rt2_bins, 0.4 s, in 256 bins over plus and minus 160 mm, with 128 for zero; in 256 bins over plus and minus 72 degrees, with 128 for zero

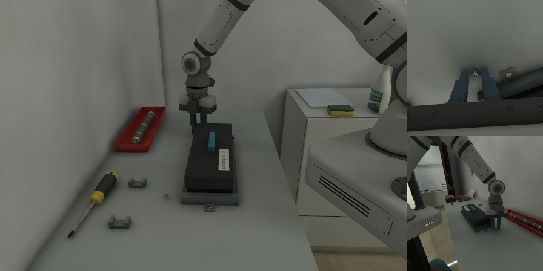R 506 336 20, 0 0 -100, -73 -69 0, 20. Base. Camera -323 661 422, 84 -35 -43, -39 -92 -2

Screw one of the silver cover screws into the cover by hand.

0 128 128 127 128 128 127 254 128 128 128
